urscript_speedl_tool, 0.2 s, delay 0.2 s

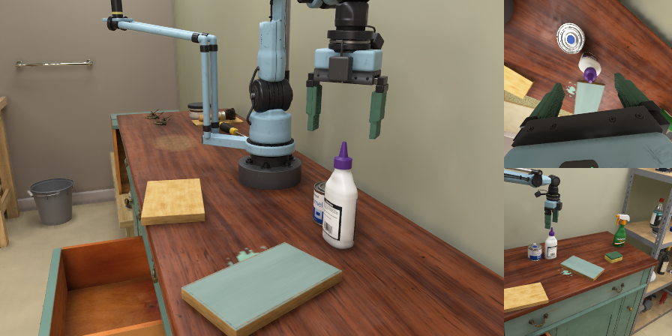R 151 159 709, -1 100 0, 87 1 -49, 94. Camera 369, 0 31 95, 100 0 0

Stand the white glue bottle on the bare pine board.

speedl(in_tool([0.000, 0.000, 0.000, 0.00, 0.00, 0.00]), a=5)
rq_move(0)
